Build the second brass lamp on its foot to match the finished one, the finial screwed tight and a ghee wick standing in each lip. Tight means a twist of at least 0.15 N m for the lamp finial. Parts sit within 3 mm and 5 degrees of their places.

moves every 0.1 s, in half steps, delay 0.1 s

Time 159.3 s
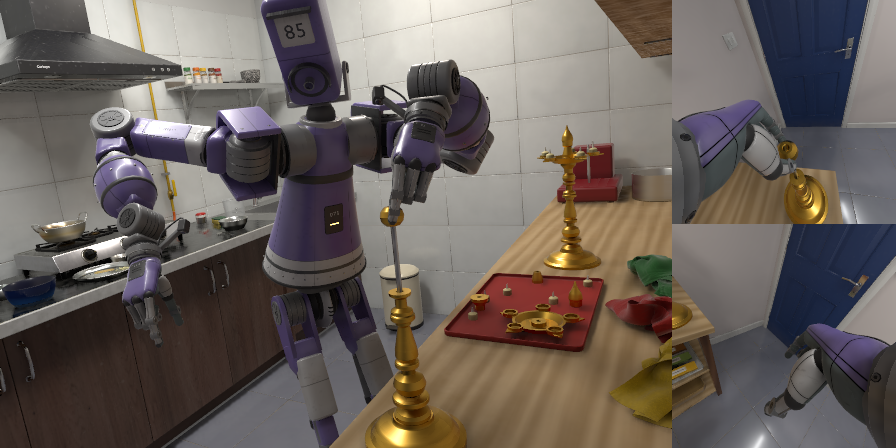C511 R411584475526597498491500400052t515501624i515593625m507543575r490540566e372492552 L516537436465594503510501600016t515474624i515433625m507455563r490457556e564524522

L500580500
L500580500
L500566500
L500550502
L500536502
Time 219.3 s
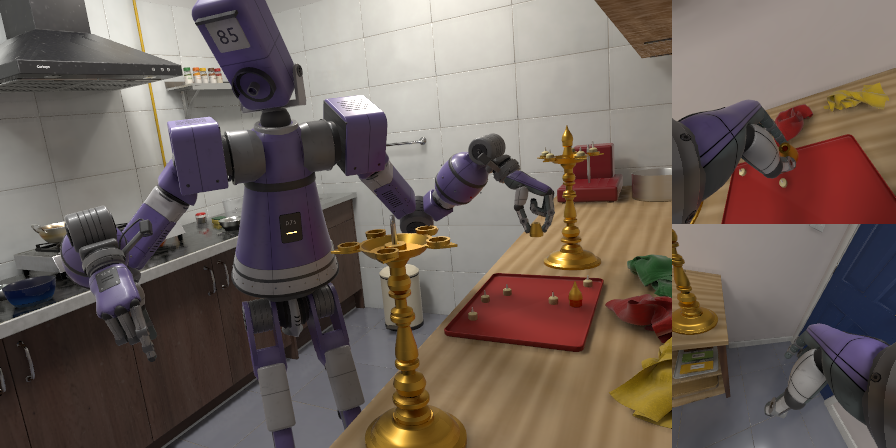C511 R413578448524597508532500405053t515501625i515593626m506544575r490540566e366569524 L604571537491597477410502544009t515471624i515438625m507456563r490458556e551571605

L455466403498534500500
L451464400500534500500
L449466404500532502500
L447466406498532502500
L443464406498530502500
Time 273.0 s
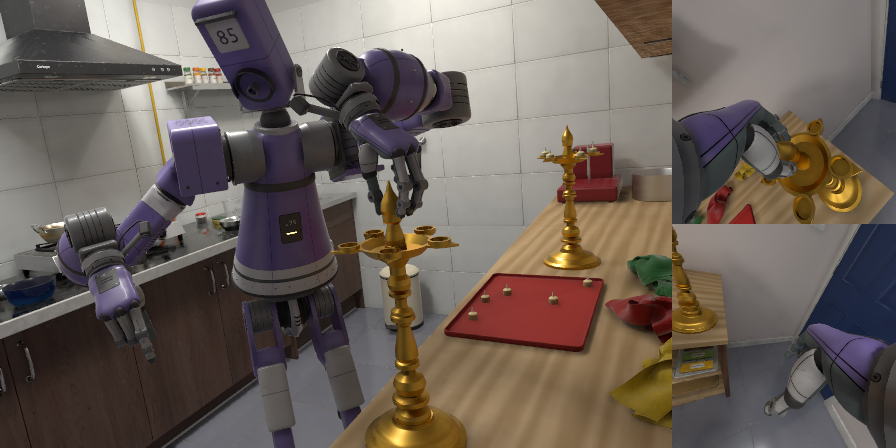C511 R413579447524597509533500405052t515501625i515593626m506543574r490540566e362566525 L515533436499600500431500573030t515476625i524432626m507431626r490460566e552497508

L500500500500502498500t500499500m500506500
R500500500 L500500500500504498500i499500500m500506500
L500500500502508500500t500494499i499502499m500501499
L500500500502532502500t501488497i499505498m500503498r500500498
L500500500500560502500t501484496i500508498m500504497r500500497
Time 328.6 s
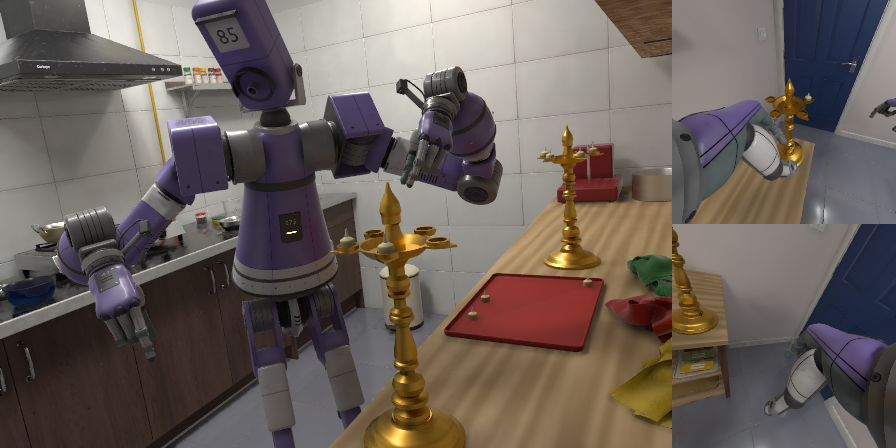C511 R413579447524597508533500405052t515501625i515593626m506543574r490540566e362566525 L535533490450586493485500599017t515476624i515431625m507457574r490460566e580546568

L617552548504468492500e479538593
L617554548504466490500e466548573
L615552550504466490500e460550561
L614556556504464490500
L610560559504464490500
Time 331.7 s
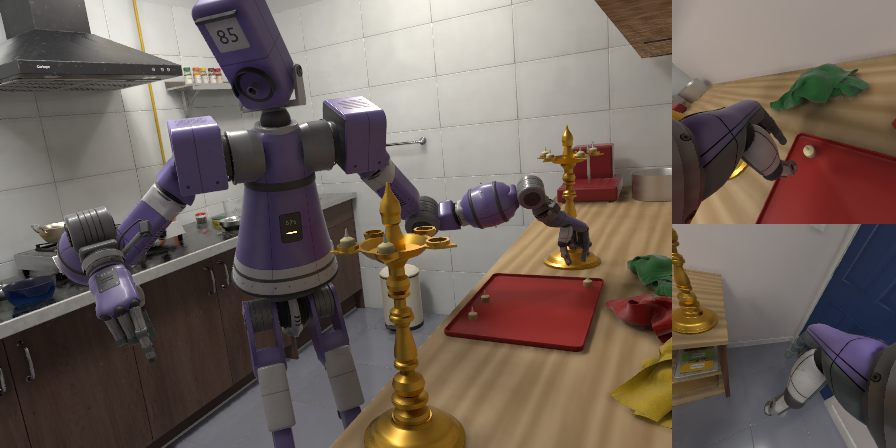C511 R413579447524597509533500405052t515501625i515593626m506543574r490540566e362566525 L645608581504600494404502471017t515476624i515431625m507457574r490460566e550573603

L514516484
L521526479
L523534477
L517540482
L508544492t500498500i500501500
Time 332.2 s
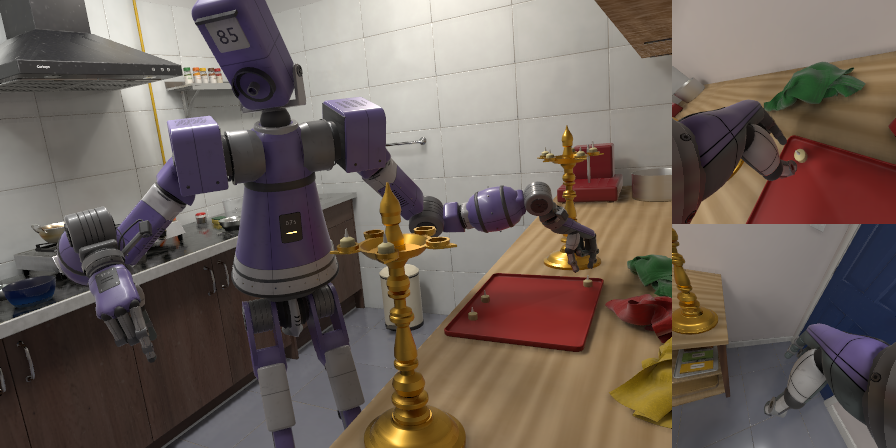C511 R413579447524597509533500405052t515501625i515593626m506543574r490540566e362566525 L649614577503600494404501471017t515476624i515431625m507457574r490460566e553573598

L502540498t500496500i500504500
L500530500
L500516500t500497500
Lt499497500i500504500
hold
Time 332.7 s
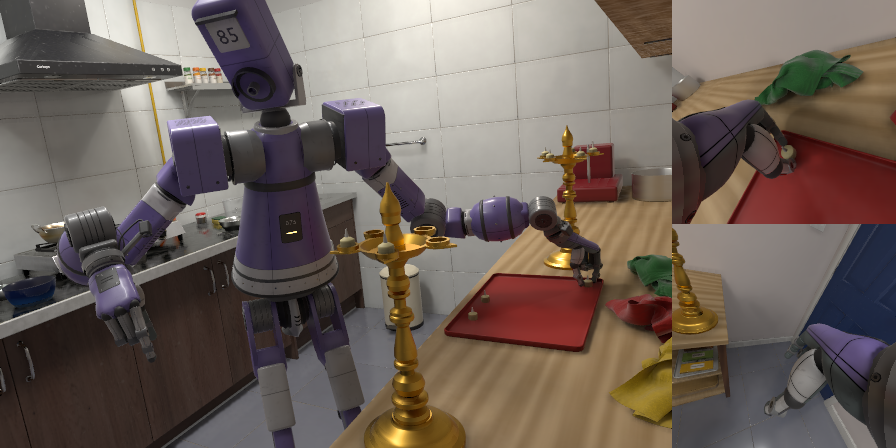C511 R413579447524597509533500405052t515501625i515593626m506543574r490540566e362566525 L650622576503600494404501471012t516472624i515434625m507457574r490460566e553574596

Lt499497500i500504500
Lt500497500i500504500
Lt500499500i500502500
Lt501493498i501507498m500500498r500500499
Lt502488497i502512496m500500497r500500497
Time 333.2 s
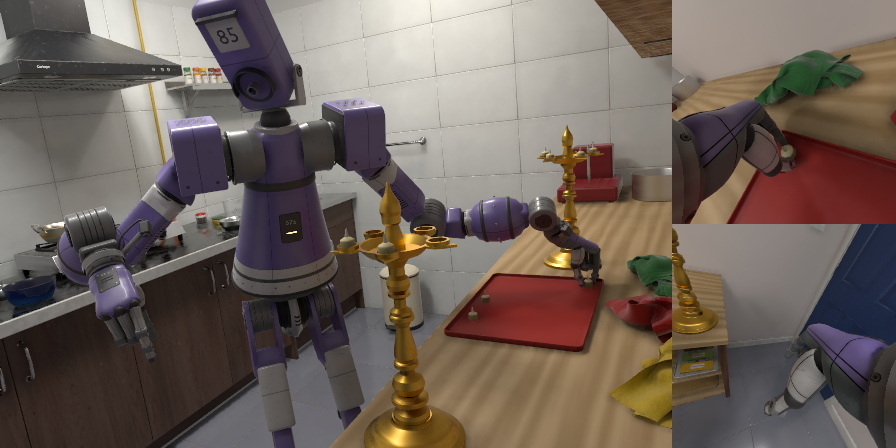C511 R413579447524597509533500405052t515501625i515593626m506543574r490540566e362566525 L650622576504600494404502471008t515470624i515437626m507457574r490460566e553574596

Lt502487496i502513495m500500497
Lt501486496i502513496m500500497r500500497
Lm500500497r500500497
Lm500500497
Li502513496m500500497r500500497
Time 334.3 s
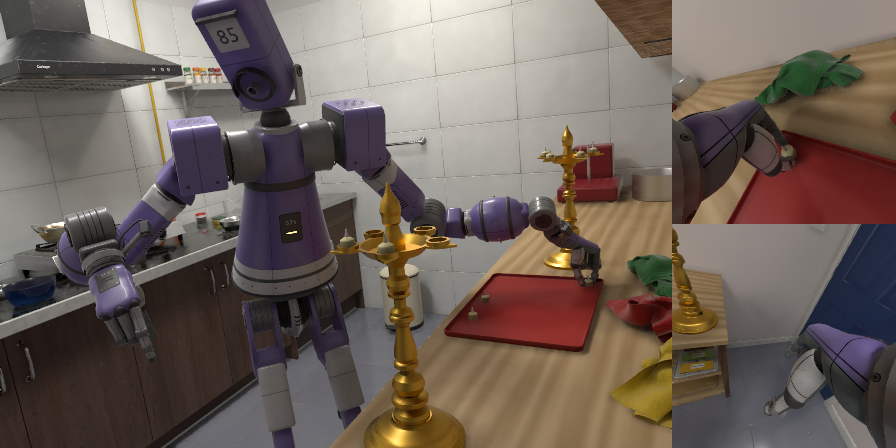C511 R413579447524597509533500405052t515501625i515593626m506543574r490540566e362566525 L650620576504600494404502471007t515469624i515439625m507456564r490459557e553574597

L492448490500504500500
L485434476500510500500
L471434453500520500500m500499499r500499499
L458438435500530500500
L450440424500534502500
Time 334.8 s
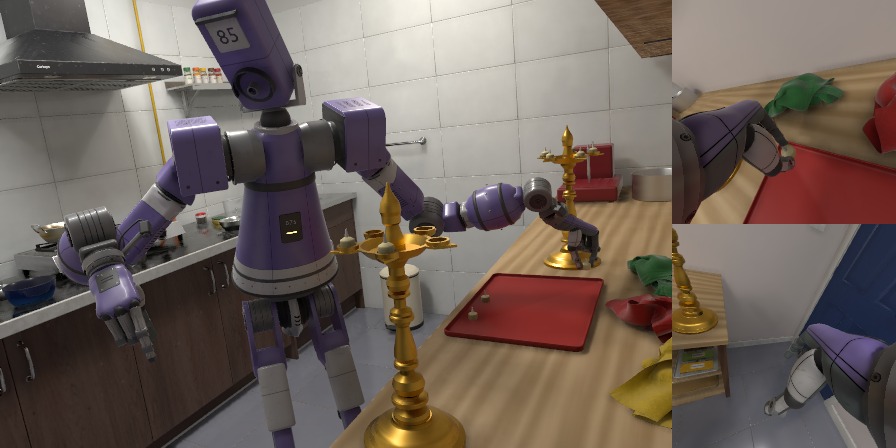C511 R413579447524597509533500405052t515501625i515593626m506543574r490540566e362566525 L644605567504600494401503484007t515469624i515439625m507455563r490457556e552573600

L448442422500532502500e504492510
L446442420498532502500
L446446418500532502500
L446448418500530502500
L446452418498528502500
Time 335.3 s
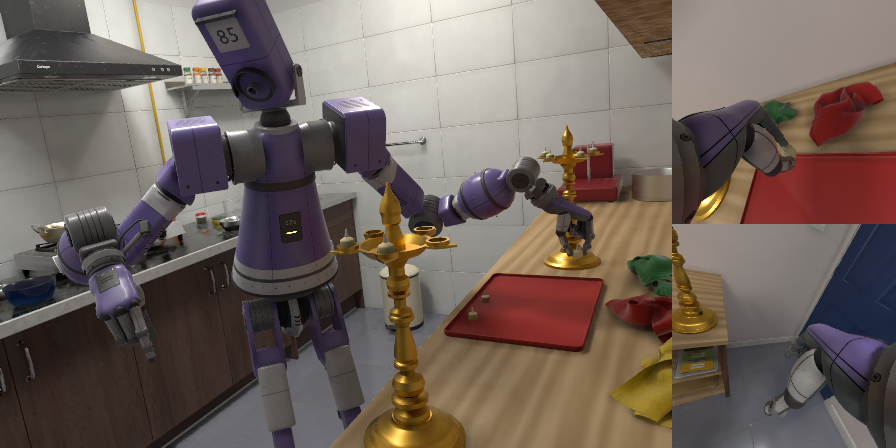C511 R413579447524597509533500405052t515501625i515593626m506543574r490540566e362566525 L631591549502600493401502510008t515469624i515439625m507455563r490457555e553572601

L445456416498530502500
L445458414500534500500
L443462416500536500500
L443464414500534502500
L441466414498530502500
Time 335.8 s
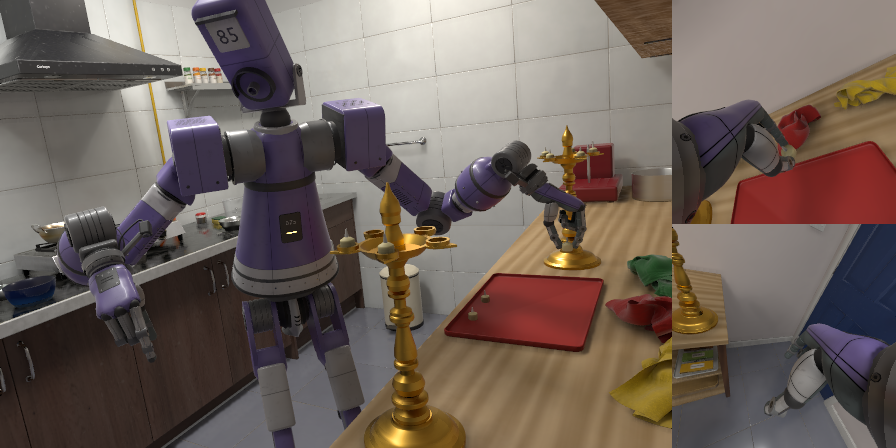C511 R413579447524597509533500405052t515501625i515593626m506543574r490540566e362566525 L616580527500600493408502538008t515469624i515439625m507455563r490457555e558570596

L441466414498530502500
L441466414500530500500
L441464412500532500500
L441466414498532502500
L439466412498532502500
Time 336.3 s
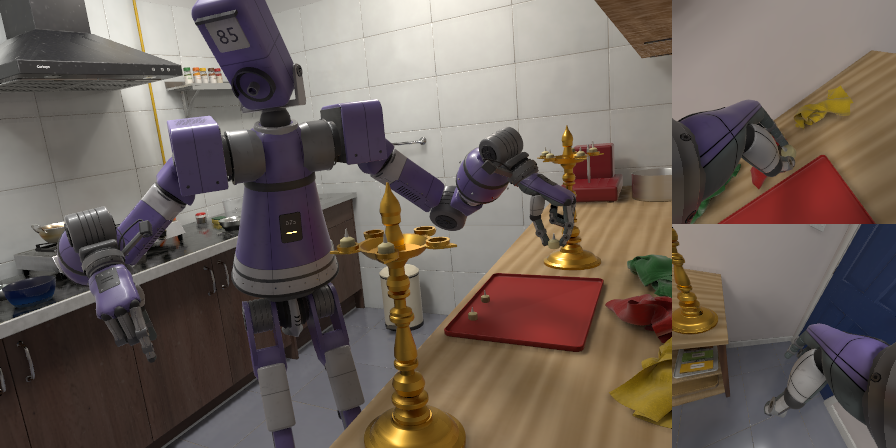C511 R413579447524597509533500405052t515501625i515593626m506543574r490540566e362566525 L598570502497600494423502564008t515469624i515439625m507455563r490457555e568564582

L439466412498532502500
L439464414500532500500
L437464414498534500500
L437464416498534502500
L435464416498534502500
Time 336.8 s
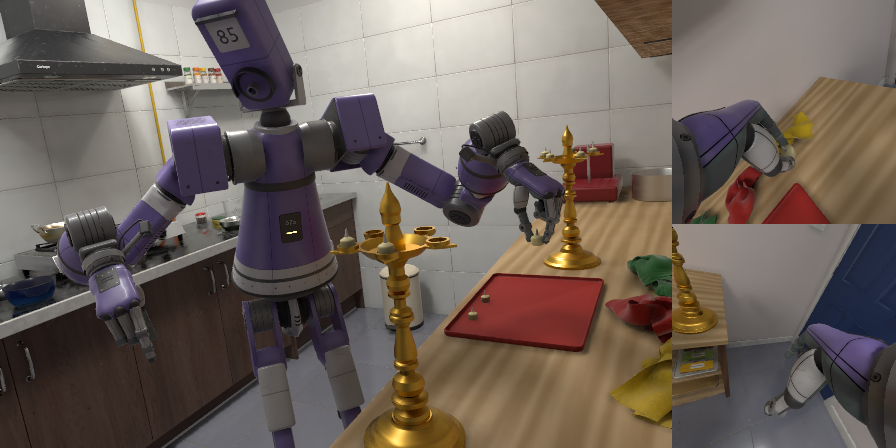C511 R413579447524597509533500405052t515501625i515593626m506543574r490540566e362566525 L582561480495600495446502584008t515469624i515439625m507455563r490457555e572558563

L435462416498532500500
L434462418498528500500
L434462420498528502500
L432462420500528502500
L432462420500528500500
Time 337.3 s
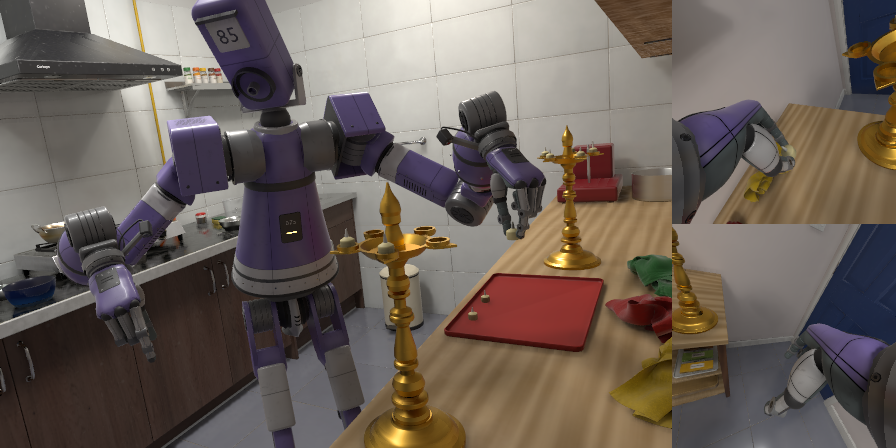C511 R413579447524597509533500405052t515501625i515593626m506543574r490540566e362566525 L564551459494600497470501595008t515469624i515439625m507455563r490457555e569552539

L430462420498528500500
L432462424498528500500
L430460424498530500500
L430460424498530500500
L432462426498528500500
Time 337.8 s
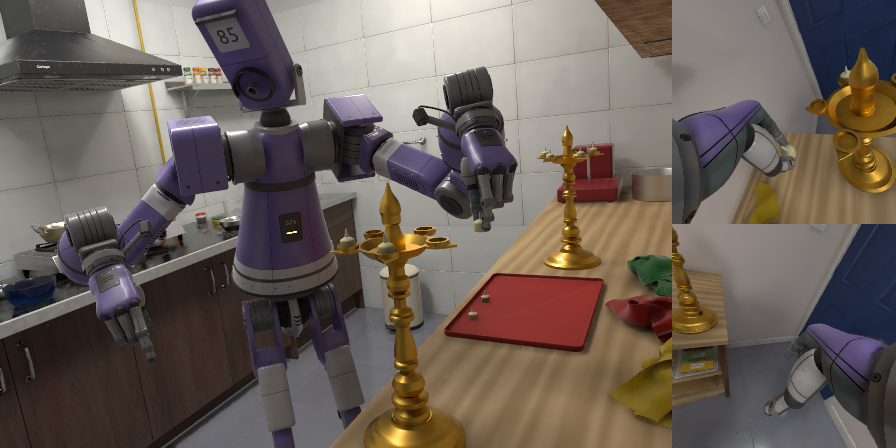C511 R413579447524597508533500405052t515501625i515593626m506543574r490540566e362566525 L547542440493600498494501600008t515469624i515439625m507455563r490457555e561544522

L438466432498526500500
L455474451498520500500
L471482469498514500500
L484492484
L494498494
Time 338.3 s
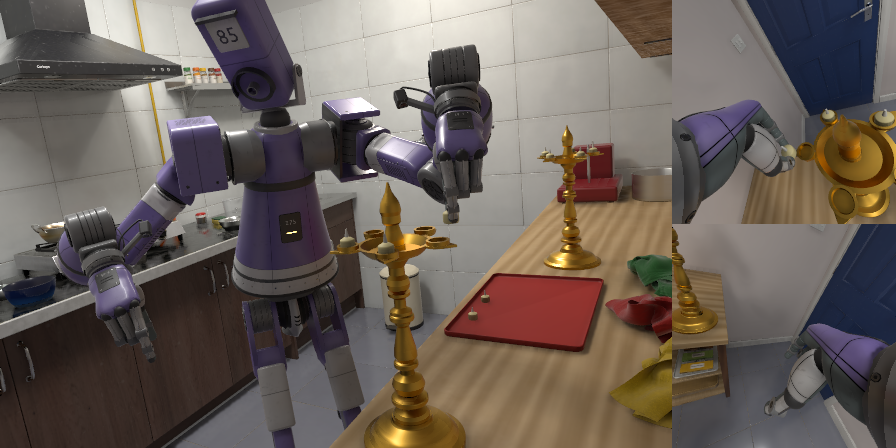C511 R413579447524597509533500405052t515501625i515593626m506543574r490540566e362566525 L535535427493600499513501599008t515469624i515439625m507455563r490457555e551533509

hold
hold
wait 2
L500500500500502500500
hold
hold
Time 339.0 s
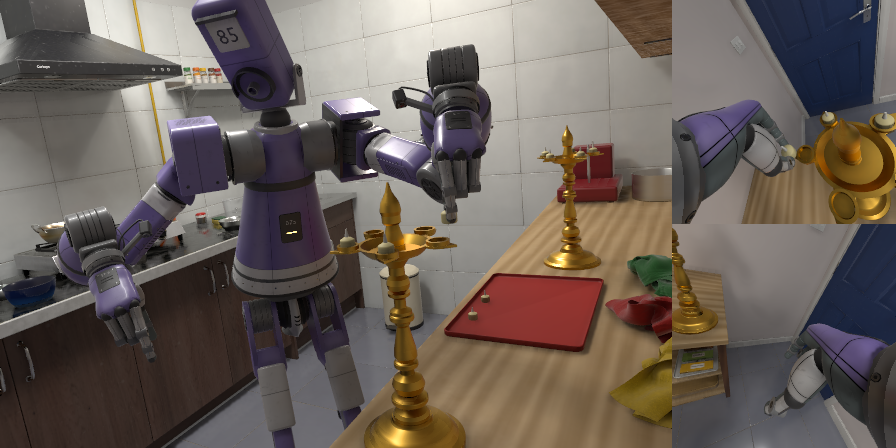C511 R413579447524597509533500405052t515501625i515593626m506543574r490540566e362566525 L535535426493600499513502599008t515469624i515439625m507455563r490457555e550533508

L490506502
L480514503
L476522503
L482524501
L490522502
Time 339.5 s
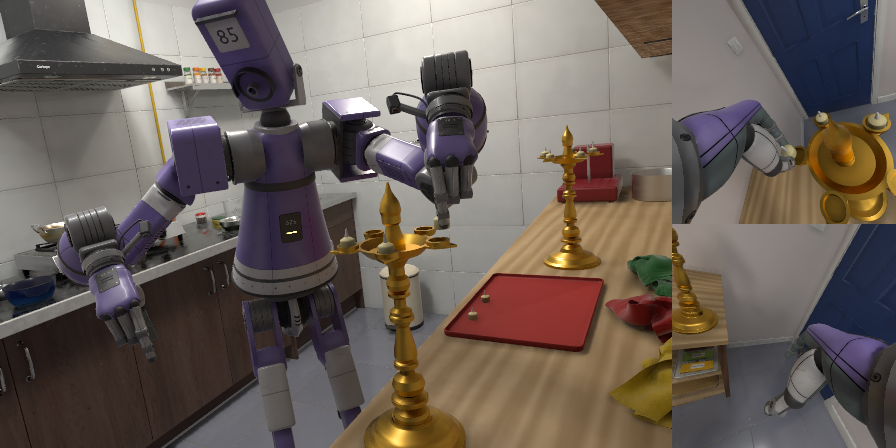C511 R413579447524597509533500405052t515501625i515593626m506543574r490540566e362566525 L531538427493600499513502599008t515469624i515439625m507455563r490457555e550535509

L496520502t502490497i502510497
L500514500t500496499i500503499
Lt500501500i500499500
Lt500501500
Lt500502500i500499500
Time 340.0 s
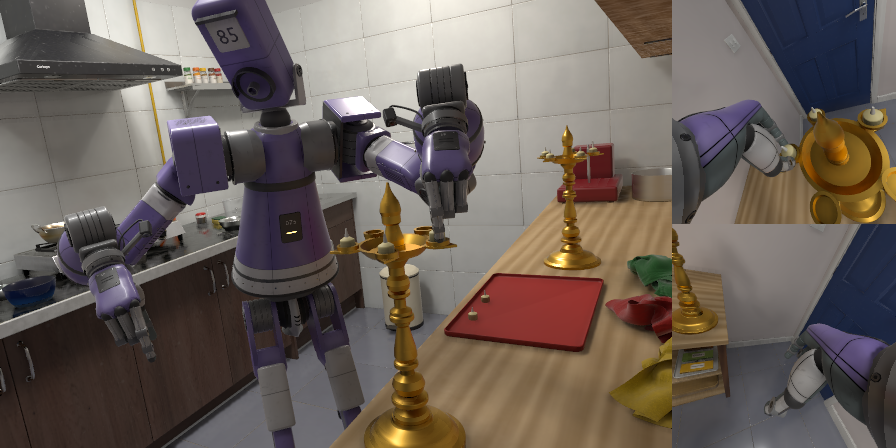C511 R413579447524597508533500405052t515501625i515593626m506543574r490540566e362566525 L530542427493600499513502599010t515470624i515437625m507455563r490457555e549538509

Lt500502500i500498500
Lt500505500i500494500m500500502r500501502
Li500493500m500499504r500501505
Lt500503500i500496500m499501506r500501506
Lm499500506r500501505
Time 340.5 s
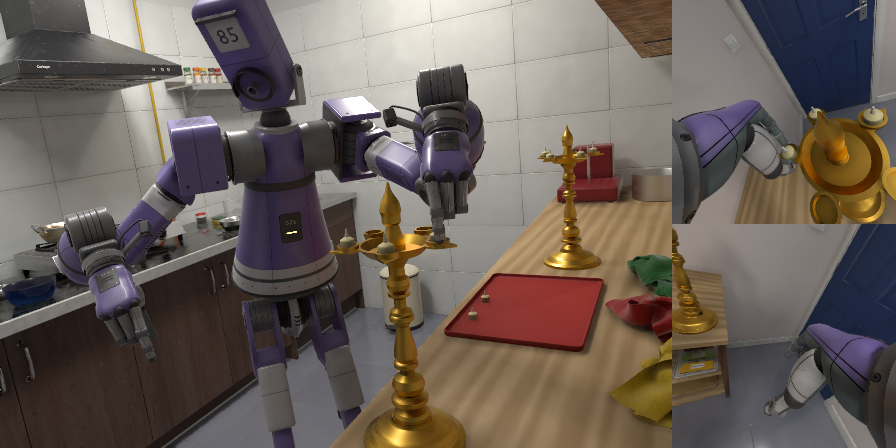C511 R413579447524597509533500405052t515501625i515593626m506543574r490540566e362566525 L530542427493600499513502599017t515475624i515432625m507455564r490458557e549538509

Lm499501505r500501505
Lr500501504
Lm500500502r500501503
Lm500500502
Lr500500501
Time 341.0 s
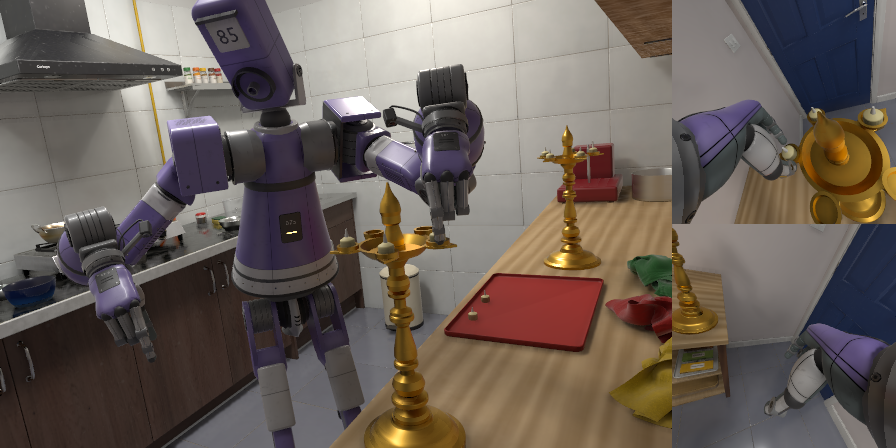C511 R413579447524597509533500405052t515501625i515593626m506543574r490540566e362566525 L530542427493600499513502599018t515476624i515431625m506456572r490460565e549538509

L500498500m500500502
L500482500
L504464502m500500501
L528458515500510500500m500501501
L557466534500522500500
L580492558500524500500
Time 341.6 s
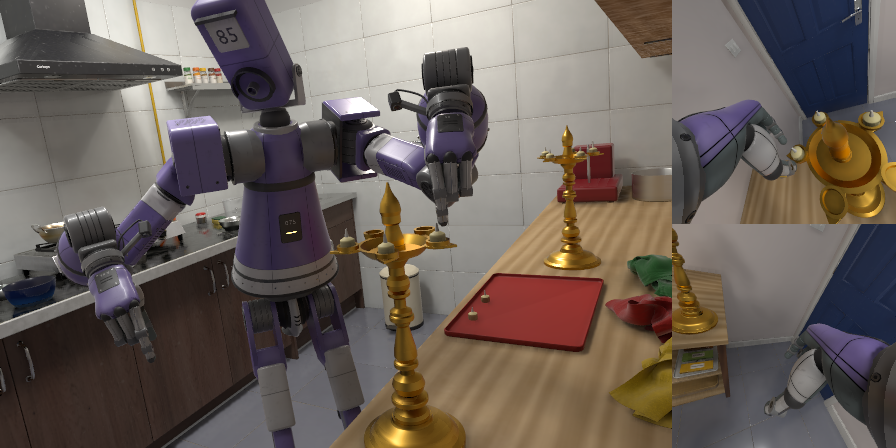C511 R413579447524597509533500405052t515501625i515593626m506543574r490540566e362566525 L534535429493600499518502598018t515476624i515431625m506456574r490460566e551534509

L592520583500520500500
L577548598502508502500
L561560606502494502500
L551568610502486502500
L551570614502484502500
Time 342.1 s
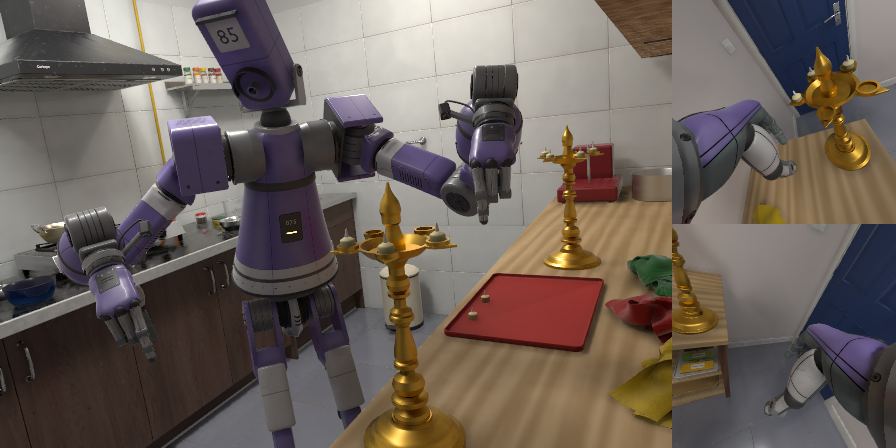C511 R413579447524597509533500405052t515501625i515593626m506543574r490540566e362566525 L555545455493600499524503597017t515476624i515431625m506457574r490460566e567548532

L551570612502484502500
L551572614502484502500
L549574614502484502500
L545574613502484502500e492542636
L539574613502482502500e472544631
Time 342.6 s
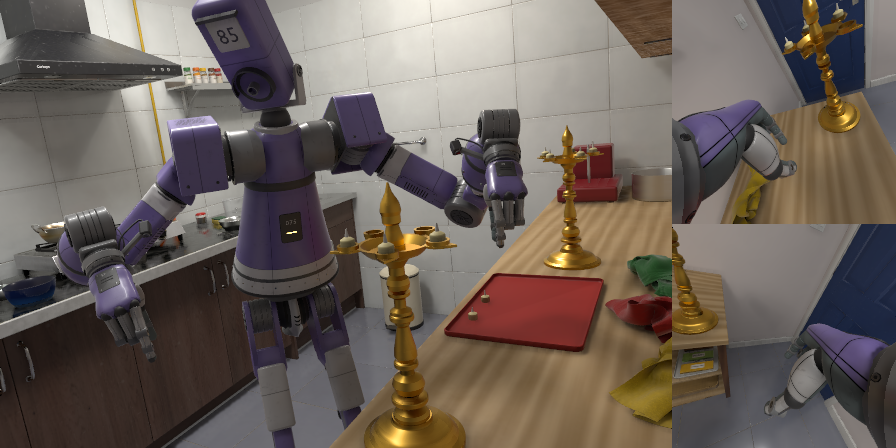C511 R413579447524597508533500405052t515501625i515593626m506543574r490540566e362566525 L566562481492600498511503599017t515476624i515431625m506457574r490460566e572559561

L533576615502480502500e452544627
L526576617502482500500e434544620
L520578617504484500500e421542612
L514582618504486500500e407536605
L508582616502488500500e399528597
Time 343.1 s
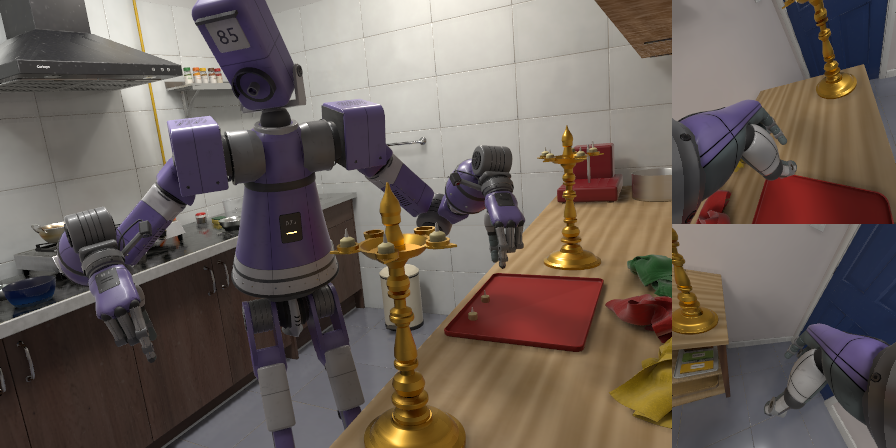C511 R413579447524597508533500405052t515501625i515593626m506543574r490540566e362566525 L574583514491600497495503600017t515476624i515431625m506457574r490460566e554572598

L500584618502490498500e389520593
L494582616502490498500e387508583
L489574606502490498500e392500567
L487566590502492498500
L488548564502494498500
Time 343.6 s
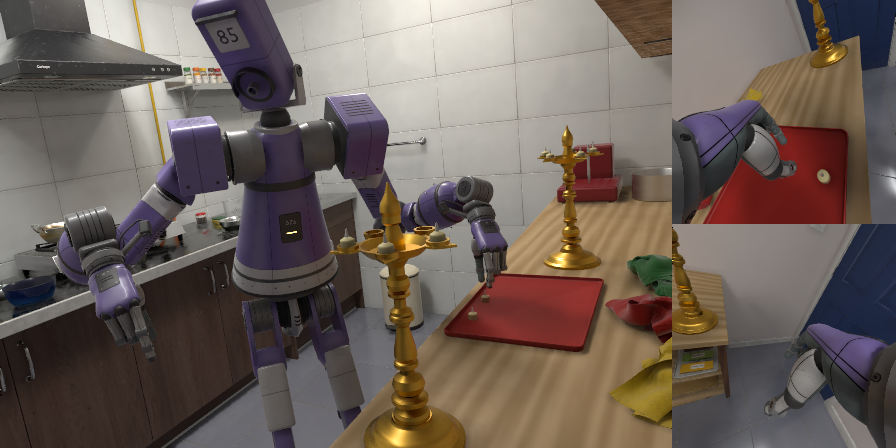C511 R413579447524597509533500405052t515501625i515593626m506543574r490540566e362566525 L573603543493600496486503599017t515476624i515431625m506457574r490460566e525574618

L491532542502496500500
L495516522
L498508510
L500502502
L500500500500498500500
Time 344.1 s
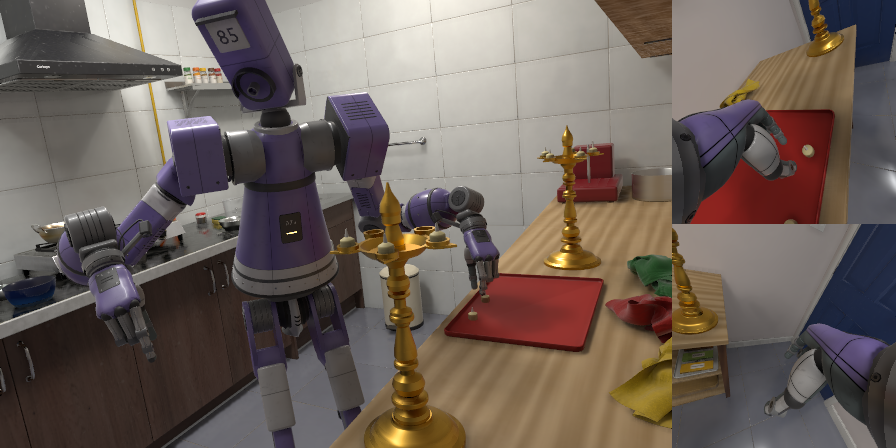C511 R413579447524597509533500405052t515501625i515593626m506543574r490540566e362566525 L572608549493600497484502599017t515476624i515431625m506457574r490460566e520573621

hold
hold
hold
L492506492
L484514486
L477526479
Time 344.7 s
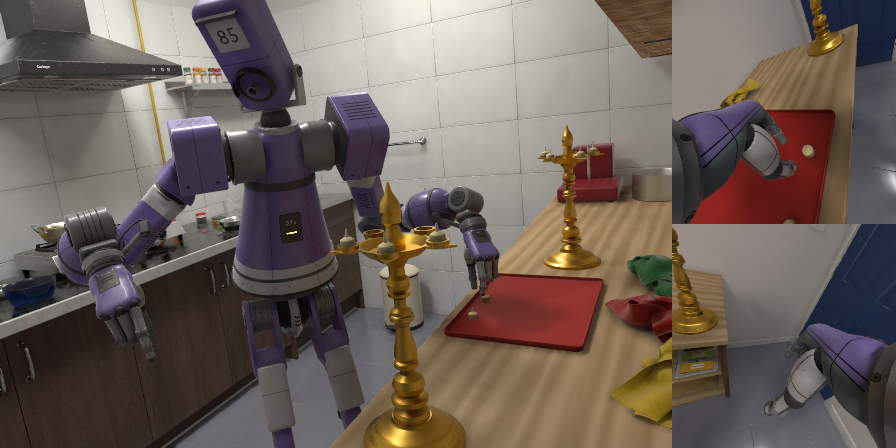C511 R413579447524597508533500405052t515501625i515593626m506543574r490540566e362566525 L571608548493600497484502599017t515476624i515431625m506457574r490460566e519573621

L475534477
L480542483e486504498
L490544492t500498500i499502500e500492508
L498540500t500496500i499504500
L500532500t500496500i500505500
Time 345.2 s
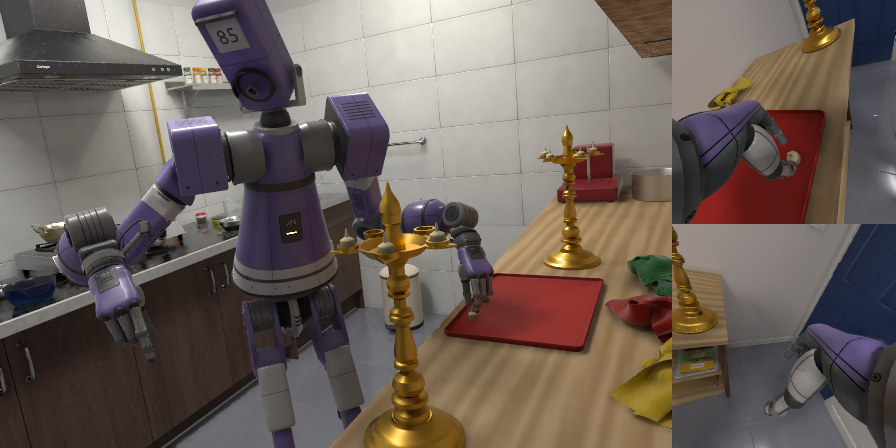C511 R413579447524597509533500405052t515501625i515593626m506543574r490540566e362566525 L566617544493600497484502599017t515476624i515431625m506457574r490460566e516575620

L500518500t500496500i500505500
Lt500496500i501505500
L500500500i500505500
Lt500496500i500503500
Lt500497499i500505498
Lt501491497i502510496m500500497r500500497
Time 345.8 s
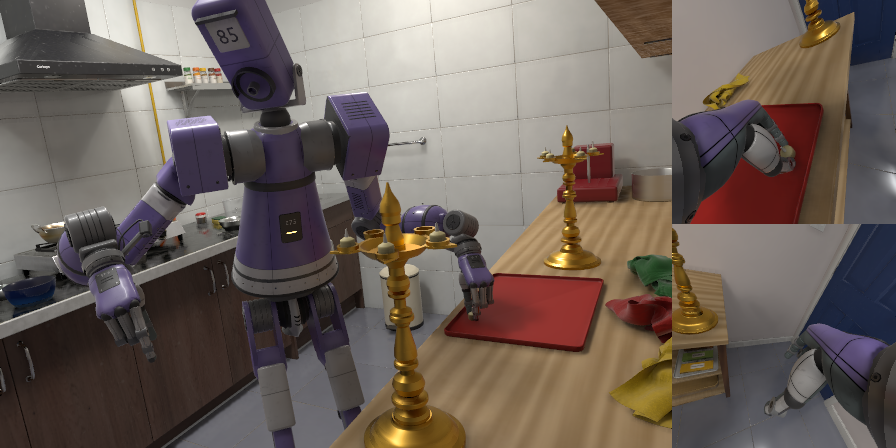C511 R413579447524597509533500405052t515501625i515593626m506543574r490540566e362566525 L566622544493600497484502599009t515471624i515437626m506457574r490460566e515575620

Lt501487496i502514495
Lt501486496m500500497r500500497
Lm500500497r500500497
Lm500500497r500500497
Lm500500497
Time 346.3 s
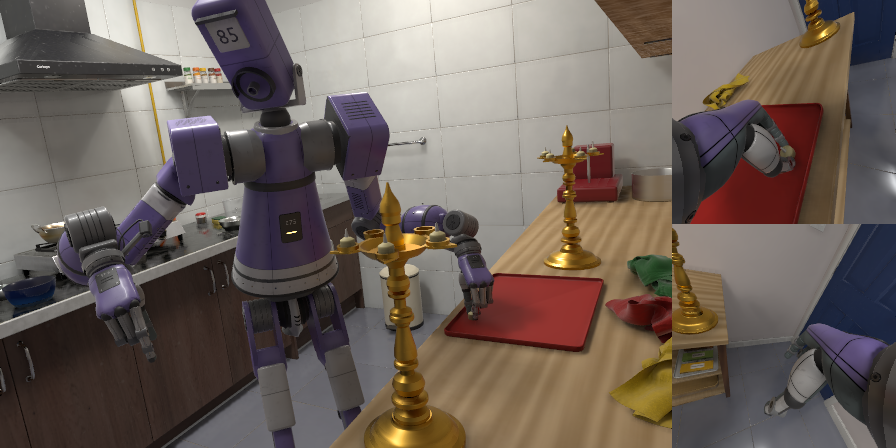C511 R413579447524597509533500405052t515501625i515593626m506543574r490540566e362566525 L566622544493600497484502599007t515470624i515439625m506457570r490460562e515575620

Lm500500497r500500497
hold
Lm500500497r500499497
hold
Lm500500497
L500496500m500499498r500499499
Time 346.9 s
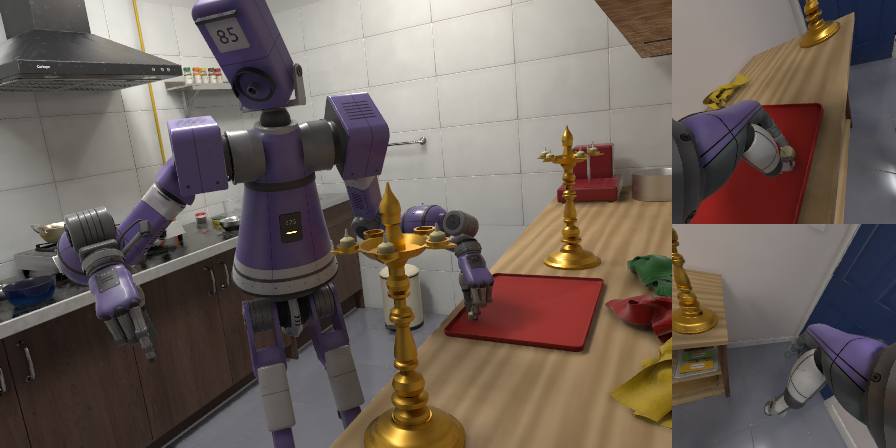C511 R413579447524597509533500405052t515501625i515593626m506543574r490540566e362566525 L566622544493600497483502599007t515470624i515439625m506456565r490459557e515575620

L500484500
L500466498500502500500
L498444492500506500500
L495428480500512500500
L487416460500522500500
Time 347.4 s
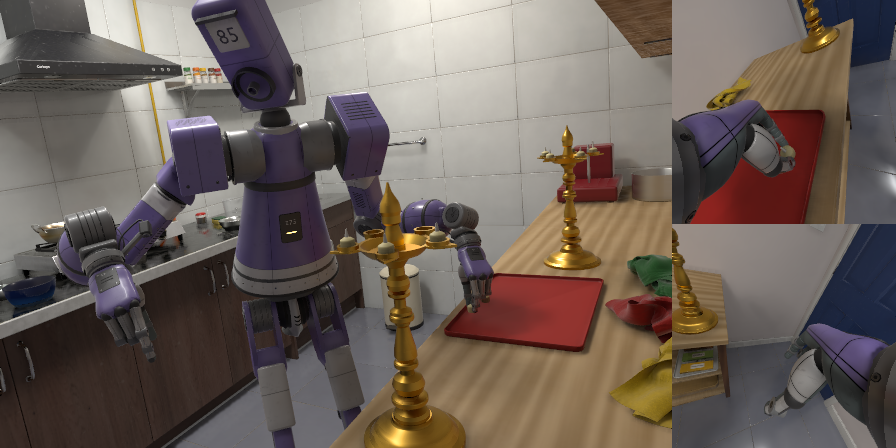C511 R413579447524597509533500405052t515501625i515593626m506543574r490540566e362566525 L566613543493600497486502599008t515470624i515439625m506455563r490458556e520573622

L482414441500530500500
L480414433500536500500e603494459
L480412431500538502500e610490447
L478410429500538502500e616482436
L476412429500536500500
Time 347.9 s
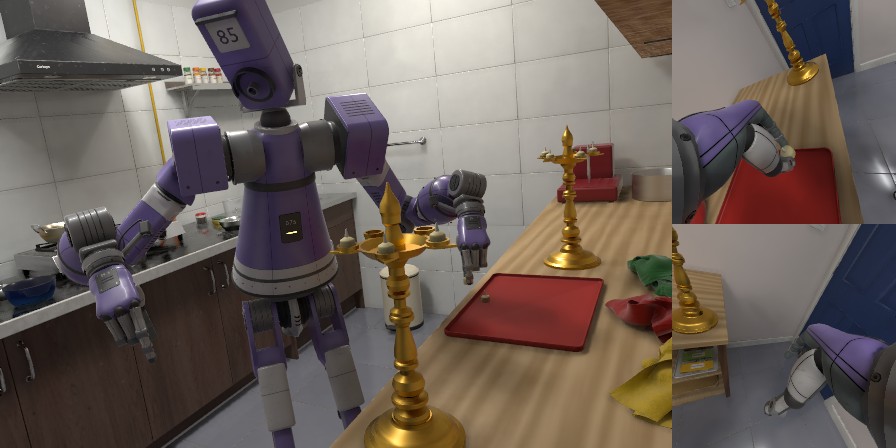C511 R413579447524597508533500405052t515501625i515593626m506543574r490540566e362566525 L561590527493600499516502599008t515470624i515439625m506455563r490458556e547570611

L472414427500536500500
L470414425500534502500
L468420427500516502500
L466422425498494502500
L460424423498484502500e557448414
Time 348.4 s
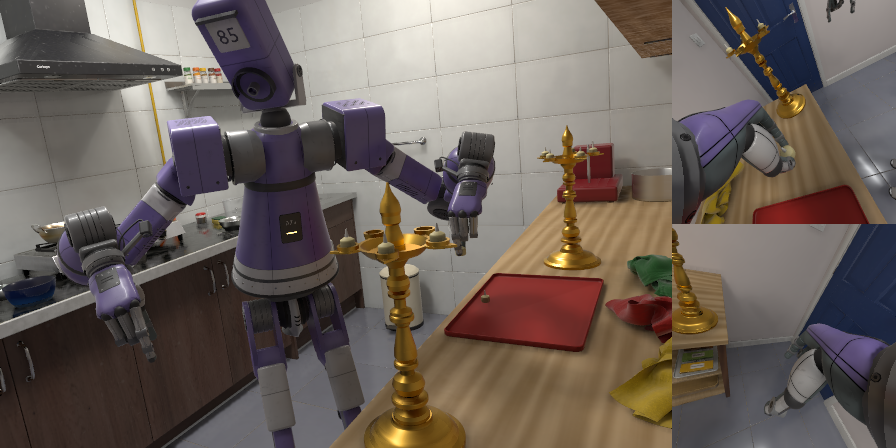C511 R413579447524597509533500405052t515501625i515593626m506543574r490540566e362566525 L553568508493600502538500592008t515470624i515439625m506455563r490458556e572556589

L460428423498484502500e545452405
L458430421498484500500e531460393
L454432419496482500500e514474376
L447436416496482502500
L441442416498482502500
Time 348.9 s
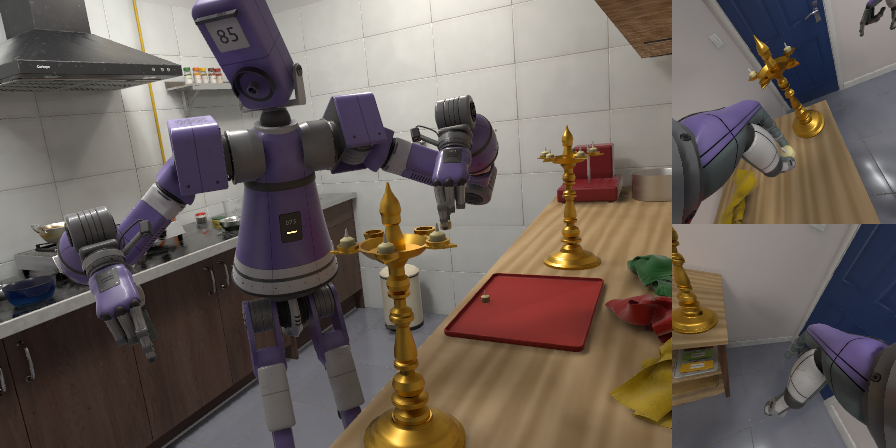C511 R413579447524597509533500405052t515501625i515593626m506543574r490540566e362566525 L542549488494600501524501597008t515470624i515439625m506455563r490458556e579547559

L435446416498486500500
L432456418498490500500e469462387
L428466418e465462399
L424472418498498500500
L422484426498498500500
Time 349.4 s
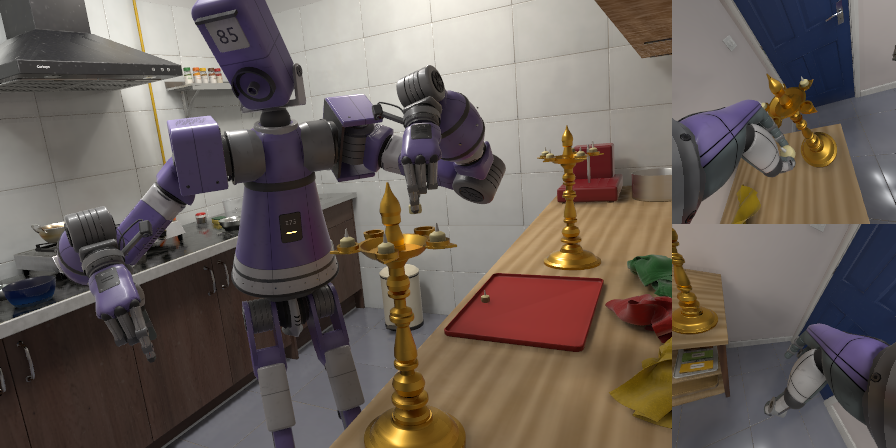C511 R413579447524597508533500405052t515501625i515593626m506543574r490540566e362566525 L526538468493600500514501599008t515470624i515439625m506455563r490458556e572539533

L424486432
L444494448
L465498467
L482500483
L490500492t502486496i502511497m500499499r500499499
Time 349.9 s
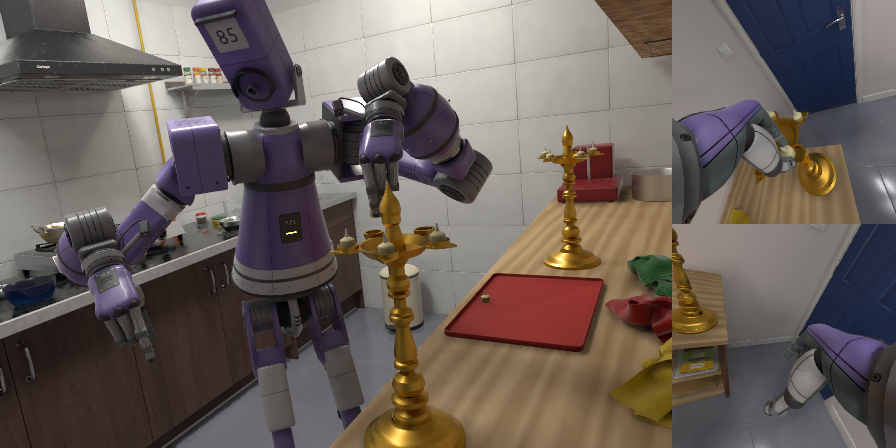C511 R413579447524597509533500405052t515501625i515593626m506543574r490540566e362566525 L510535453493600500513501599008t515470624i515439625m506455563r490458556e560535516

hold
hold
hold
Lt501488496i502513496
L500500500500498500500
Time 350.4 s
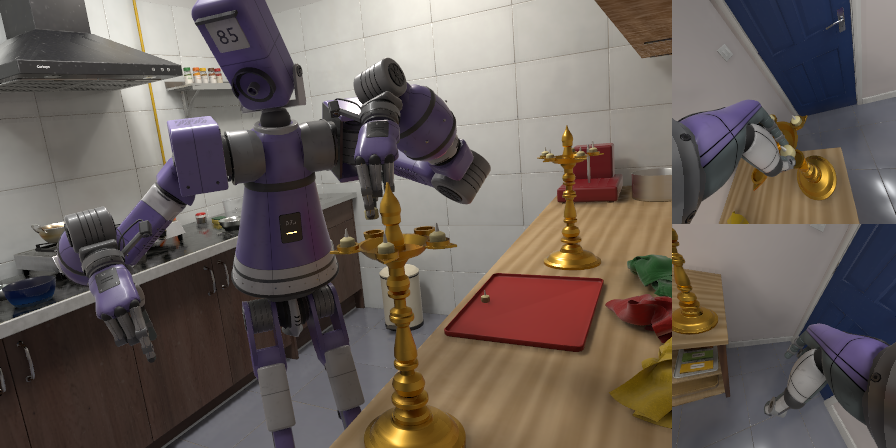C511 R413579447524597509533500405052t515501625i515593626m506543574r490540566e362566525 L509535452493600499513502599008t516469624i516438625m506454562r490457555e559535515

hold
hold
hold
L500508500
L500518498
L500524498
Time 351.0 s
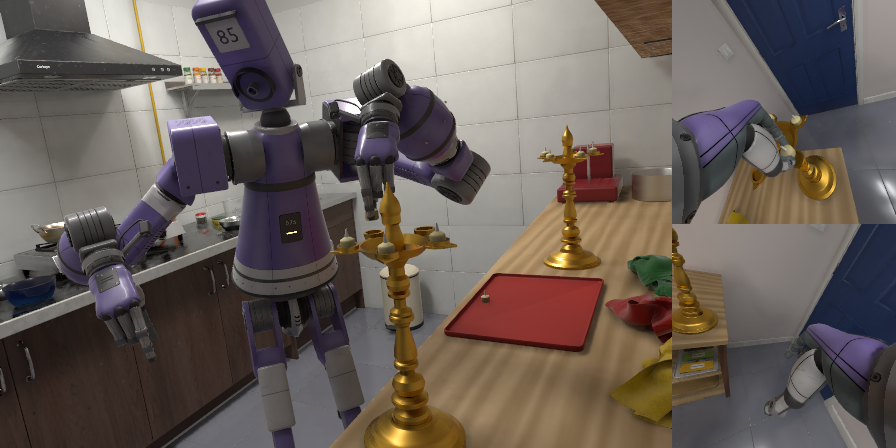C511 R413579447524597509533500405052t515501625i515593626m506543574r490540566e362566525 L509537452493600499513502599008t516469624i516438625m506454562r490457555e559536516

L498522500
L500520500
L500516500t501491498i501510497
L500512500t500497499i500503499
Lt500501500i500499500
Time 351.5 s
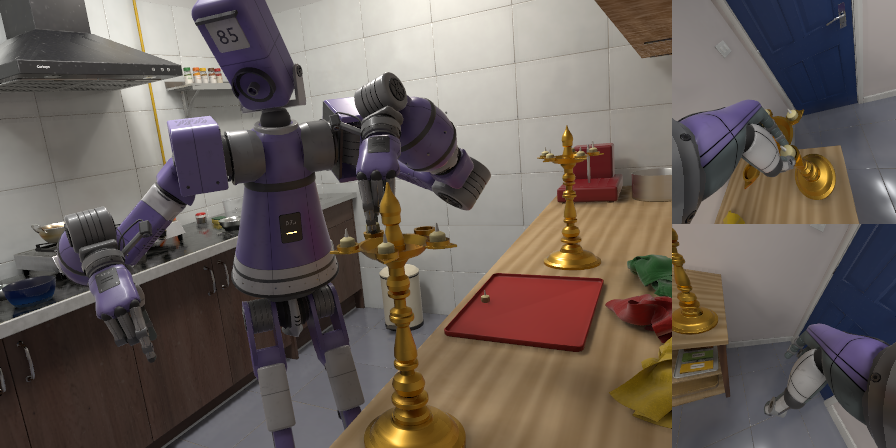C511 R413579447524597509533500405052t515501625i515593626m506543574r490540566e362566525 L509542452493600499513502599008t516469624i516438625m506454562r490457555e559539517

Lt500501500i500498500
Lt500502500i500498500
Lt500502500i500498500
Lt500505500i500496500
Lt500505500i500497500
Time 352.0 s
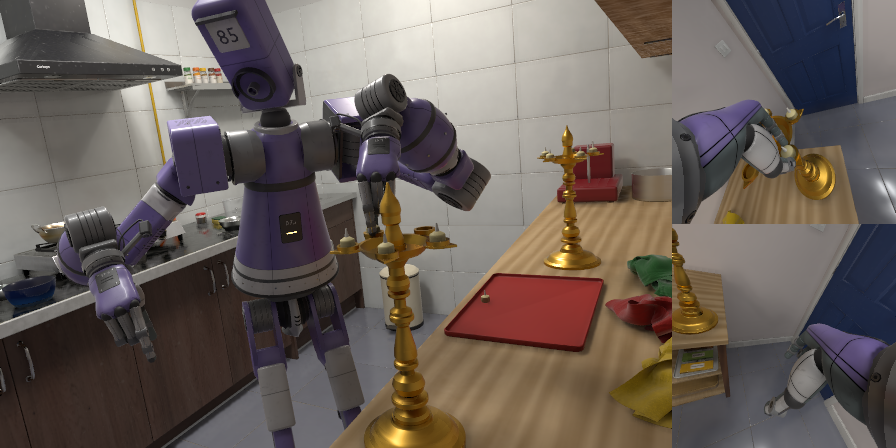C511 R413579447524597509533500405052t515501625i515593626m506543574r490540566e362566525 L509542452493600499513502599012t516471624i516435626m506454562r490457555e559539517

Lt500503500
Li500499500m500501505r500502504
Li500499500m500502507r500503506
Lm500501508r500503507
Lt500500501m500501507r500501506
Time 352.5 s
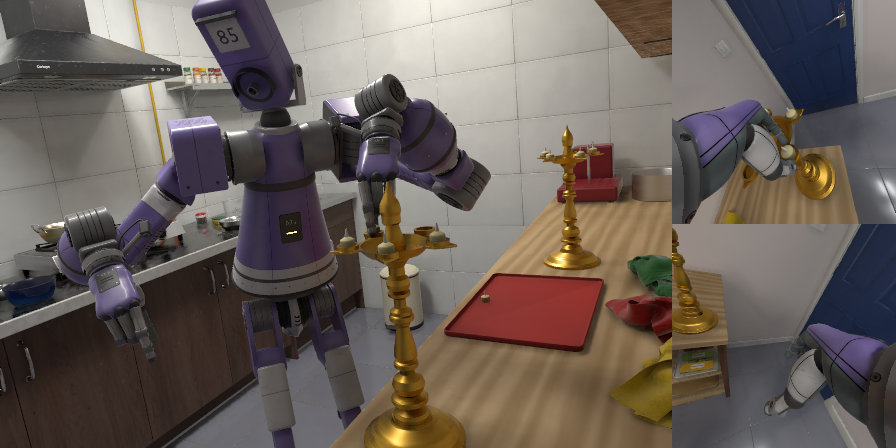C511 R413579447524597509533500405052t515501625i515593626m506543574r490540566e362566525 L509542452493600499513502599017t515475624i516431626m506456568r490459560e559539517

Lr500500505
Lm500500502
L500498500m500500502
L500482500
L504464504500502502500
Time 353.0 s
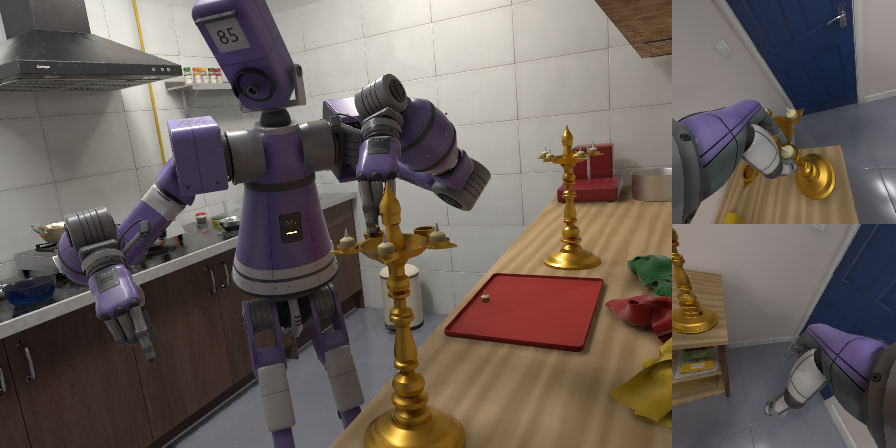C511 R413579447524597509533500405052t515501625i515593626m506543574r490540566e362566525 L509541452493600499513502599016t515475625i516431626m506457574r490460566e559539517

L519454523502504510500
L541454549503508518500t500501500e543486537
L566468578505510526500e566502574
L581486597505512530500
L589516605505504522500
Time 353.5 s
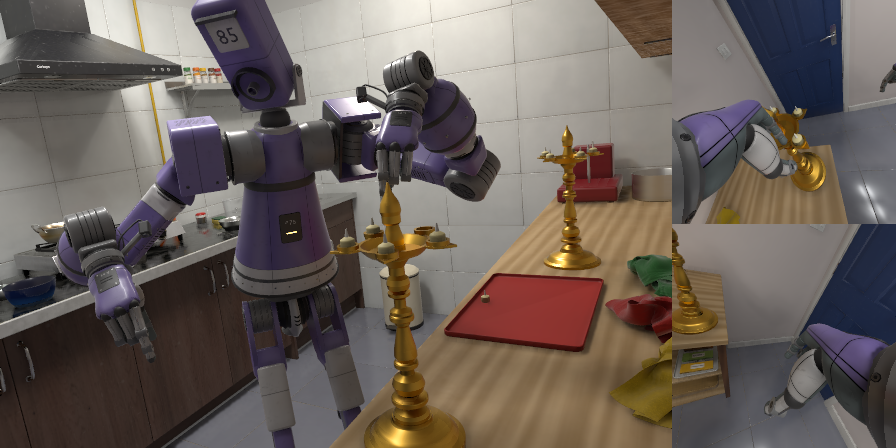C511 R413579447524597509533500405052t515501625i515593626m506543574r490540566e362566525 L518531464479598502518502598017t515476625i516431626m506457574r490460566e567536524

L587542601504494512500
L581564595502486502500
L579572588502484498500
L574570580502484496500e515508657
L564564572502486494500e494522628
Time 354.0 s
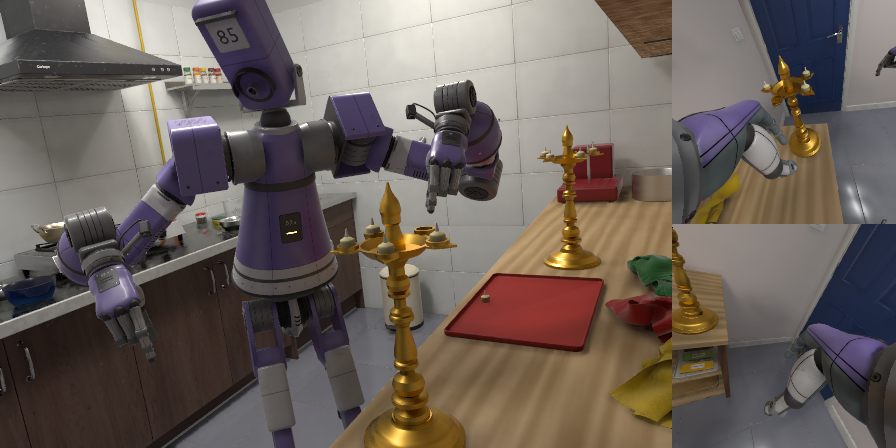C511 R413579447524597508533500405052t515501625i515593626m506543574r490540566e362566525 L542546490472596500508502600017t515476625i516431626m506457574r490460566e581544570

L562564572500486494500e463562597
L568572578502484496500e437588590
L571576588502482496500i500499500e421586596
L569576594502482494500e413572593
L563580600502480492500
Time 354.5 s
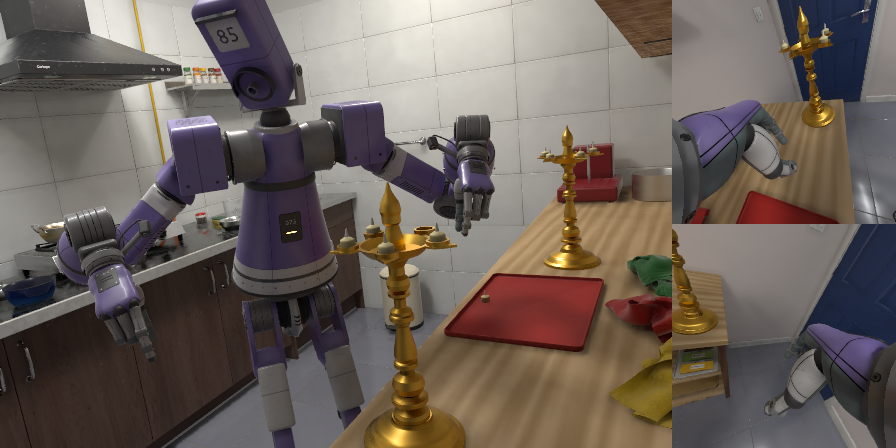C511 R413579447524597509533500405052t515501625i515593626m506543574r490540566e362566525 L559564511477597496494503600018t515476625i516430626m506457574r490460566e565563595

L559580604504474492500
L553580606504470492500
L547578605506466494500
L541576609506460494500
L537578613506456492500
